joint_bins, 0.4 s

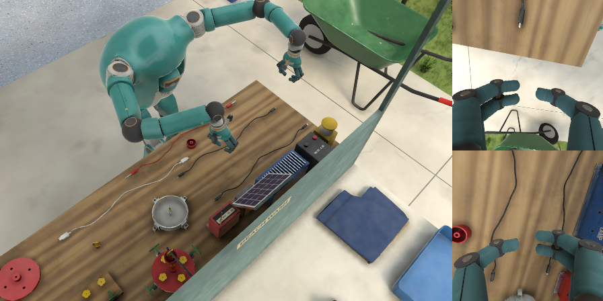R joints 113 62 -66 91 95 -89 48, 582 -149 108, 14 12 -98, 98 12 15, 23, tips 0 -21 129, 12 19 131, -12 19 131. L joints 110 80 -69 84 99 -99 30, 561 357 113, 0 0 -100, -100 0 0, 22, tips 0 20 130, 12 -19 130, -12 -19 130. Torso joints 386. Base. Camera 1119 -914 1459, -32 46 -83, 78 63 5

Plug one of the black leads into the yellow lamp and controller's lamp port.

144 124 110 113 144 108 141 47 128 128 128 128 128 128 128 128 128 128 128 128 128 128 128 128 46 128 128 128 128 128 128 128 128 128 128 128 128 128
